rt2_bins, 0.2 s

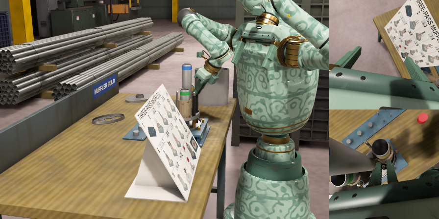R 405 -15 191, 28 -47 -84, -85 -52 0, 13. L 442 449 388, 50 16 -85, 30 -95 0, 110. Base. Camera 1129 1540 602, -33 -90 -28, -94 35 -1

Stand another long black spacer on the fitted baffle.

0 128 128 126 128 128 128 233 128 128 128 128 128 128 0 128 128 128
